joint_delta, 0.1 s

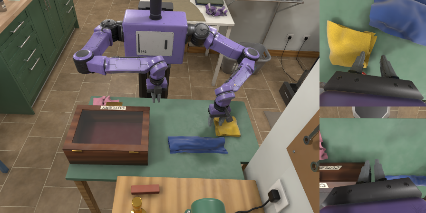R joints 89 19 95 106 -50 -116 115, 403 17 122, 0 0 -100, -18 98 0, 15. L joints 58 68 117 108 -66 -112 -101, 475 325 35, 0 1 -100, 8 -100 -1, 45. Torso joints 747. Base. Camera 1200 9 931, -68 2 -73, -1 100 4

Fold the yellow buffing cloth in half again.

L530518503507544475610503 B500500500
